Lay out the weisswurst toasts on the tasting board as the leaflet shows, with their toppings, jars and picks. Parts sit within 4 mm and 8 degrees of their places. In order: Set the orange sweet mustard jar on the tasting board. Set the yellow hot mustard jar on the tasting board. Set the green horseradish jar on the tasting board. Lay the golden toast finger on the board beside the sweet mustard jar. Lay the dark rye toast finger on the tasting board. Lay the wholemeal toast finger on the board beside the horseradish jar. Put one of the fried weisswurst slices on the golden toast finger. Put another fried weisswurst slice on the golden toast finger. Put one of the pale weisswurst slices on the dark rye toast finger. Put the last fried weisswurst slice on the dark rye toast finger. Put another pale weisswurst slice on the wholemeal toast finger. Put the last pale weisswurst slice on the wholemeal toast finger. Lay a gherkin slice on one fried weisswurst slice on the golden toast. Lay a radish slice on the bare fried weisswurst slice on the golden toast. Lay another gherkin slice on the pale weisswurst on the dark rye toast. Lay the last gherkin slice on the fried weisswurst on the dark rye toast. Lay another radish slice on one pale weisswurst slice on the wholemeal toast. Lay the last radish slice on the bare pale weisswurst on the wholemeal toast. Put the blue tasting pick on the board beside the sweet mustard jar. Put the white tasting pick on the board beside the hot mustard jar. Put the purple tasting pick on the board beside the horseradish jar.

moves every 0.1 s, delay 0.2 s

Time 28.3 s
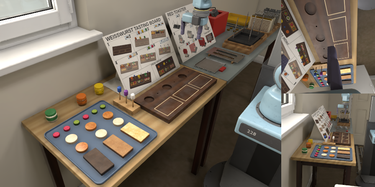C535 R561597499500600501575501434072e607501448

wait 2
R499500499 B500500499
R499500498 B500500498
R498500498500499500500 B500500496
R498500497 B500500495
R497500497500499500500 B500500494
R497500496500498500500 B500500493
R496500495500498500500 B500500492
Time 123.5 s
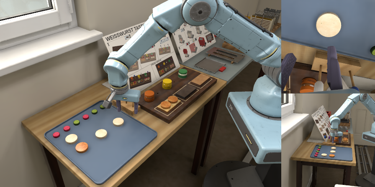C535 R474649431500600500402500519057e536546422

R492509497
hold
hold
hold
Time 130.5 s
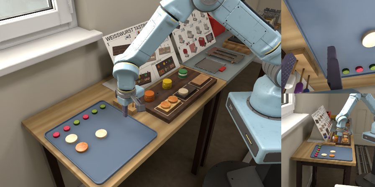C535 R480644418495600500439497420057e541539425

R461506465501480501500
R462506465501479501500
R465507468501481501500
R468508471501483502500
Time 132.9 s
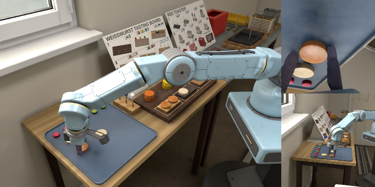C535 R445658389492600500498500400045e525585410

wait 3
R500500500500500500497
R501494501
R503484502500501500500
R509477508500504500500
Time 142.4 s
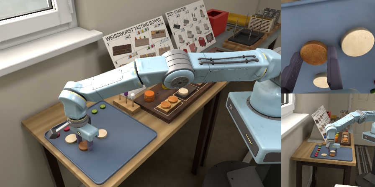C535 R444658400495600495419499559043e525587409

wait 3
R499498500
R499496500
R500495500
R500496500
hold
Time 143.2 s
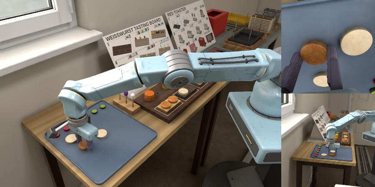C535 R444657400495600495419499559043e525586409

R500499500
hold
hold
hold
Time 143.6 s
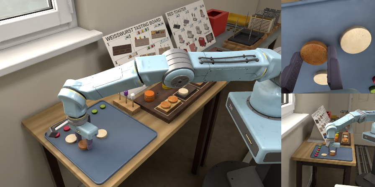C535 R444656400495600495419499559043e526586409

R502490502
R506480506
R514476512
R520479517
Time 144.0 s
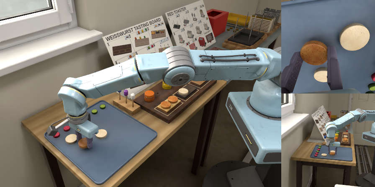C535 R445652401495600495419499559043e526580408

R526479522
R532483526500499500500e517448509
R538486530
R540489533
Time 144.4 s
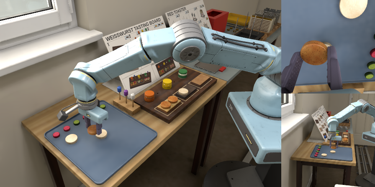C535 R456644410495600495419499558043e533558409

R541491534500499499500
R541493535
R541493534
R541494534
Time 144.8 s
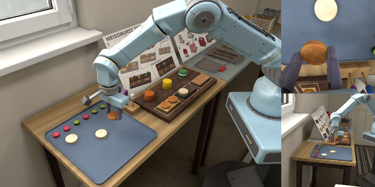C535 R474640424495600494418499557043e541540416

R542495534500499499500
R541496534
R541496535500499500500
R541496535
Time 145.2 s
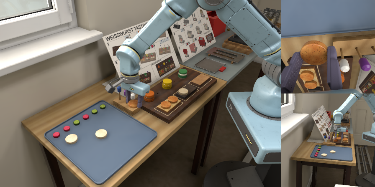C535 R492637439495600494417499556043e549528425

R542496534500499499500
R542497534
R542497534
R541497533500499500500
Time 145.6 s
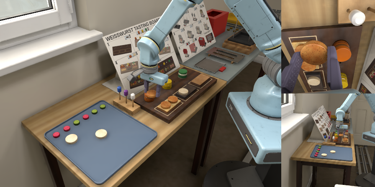C535 R510636454495600494416499555043e557520435

R542498533
R542499533e520489528
R542500533501499499500e520490528
R542502533e519493528
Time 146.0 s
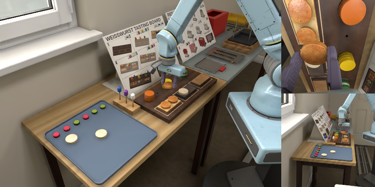C535 R528635468495600494416499554043e566515447

R541506531500499500500e516497529
R536515527e509504532
R530523521500499500500e502511534
R519529513e495517532
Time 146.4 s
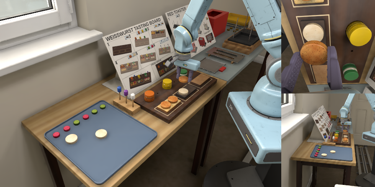C535 R546638481495600495415499552043e573513460

R509528506e491518527
R503521502e492515519
R501513501e494510511
R500506500e497505504
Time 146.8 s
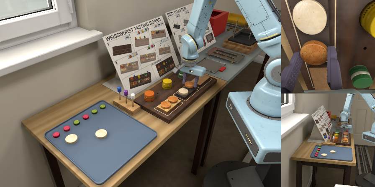C535 R551650485495600495414499552043e570520472

Re499501501
hold
hold
R500500500500500499514
hold
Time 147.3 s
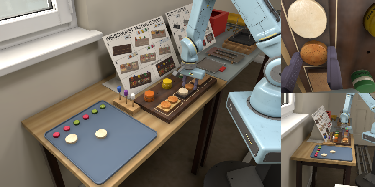C535 R551651485495600495414499552043e570521473

R500500500500500500500
hold
R499497500
R497488499
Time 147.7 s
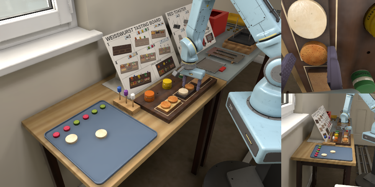C535 R551651485496600495415499552057e569521473

R492480496500499500500
R481478487501498500500
R470482477501497500500
R462489470501496500500e487498466
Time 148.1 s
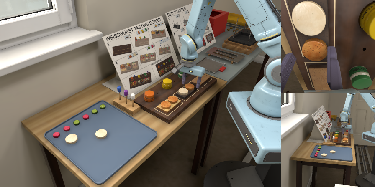C535 R549645484496600495414499551057e570517464

R459495468501495500500
R457499466501495499500
R456501465501495500500
R457502466500496500500
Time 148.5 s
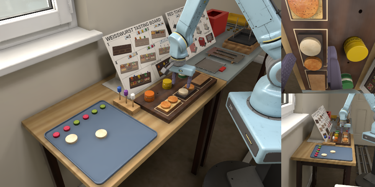C535 R532641471496600496411499545057e562518449

R457503467500496500500
R456504466501495500500
R457504466501495500500
R457504467501496500500
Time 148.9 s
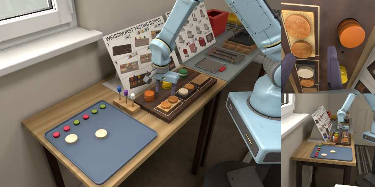C535 R513642456497600497408499540057e553524436

R456505467501496500500
R456505467501496500500
R456505467500495500500
R456505467500495500500
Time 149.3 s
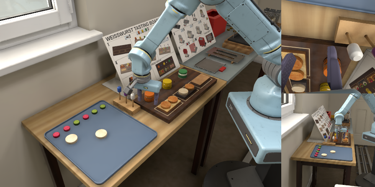C535 R494643441498600498406499533057e545533424

R456506467501495500500
R457506467501496500500
R456507467501496500500
R456509468501495501500
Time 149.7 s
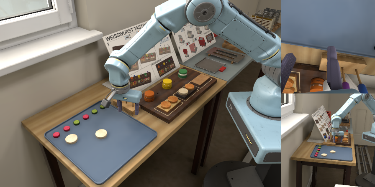C535 R475646427499600499404500527057e537546415

R461512471500495501500
R472514480500497500500
R483514488500498500500
R492508494
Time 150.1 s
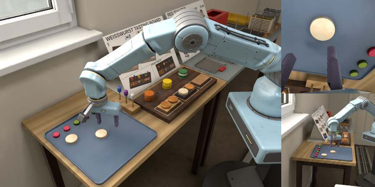C535 R457650414499600500402499521057e530564411

hold
hold
hold
R500506502500500500496
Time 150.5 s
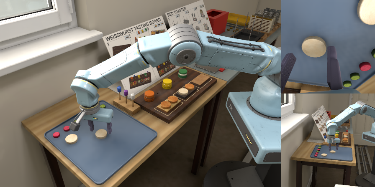C535 R454653412499600500402499520057e529568410

R501512503
R502514503
R503511501
hold
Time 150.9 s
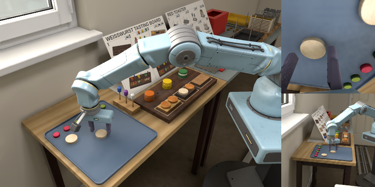C535 R454656413499600500402499519053e528569411

hold
R500500500
hold
R500500500500500500492
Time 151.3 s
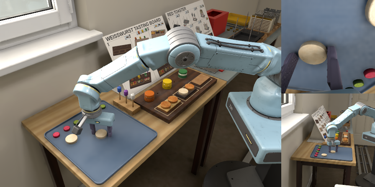C535 R455658413499600500402499519053e528570411

hold
hold
hold
hold
hold
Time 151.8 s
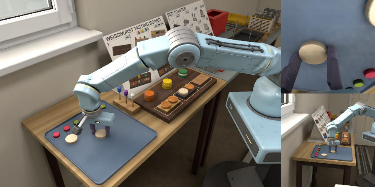C535 R455658413499600500402499519045e528570411

hold
R500500500500500500497
hold
hold
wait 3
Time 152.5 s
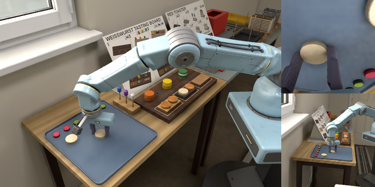C535 R455658413499600500402499519043e528570411

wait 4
R500498500
R500496500
R500495500
R500496500
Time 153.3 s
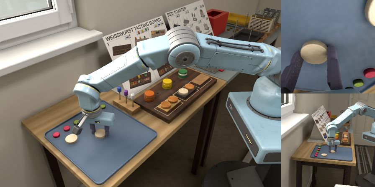C535 R455657413499600500402499519042e528569411

hold
hold
hold
R503490502
R509480507
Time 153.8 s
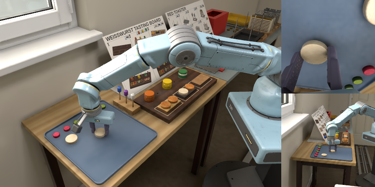C535 R455656413499600500402499519042e528569411

R521475516
R533478525e518452512
R541483531
R544488533
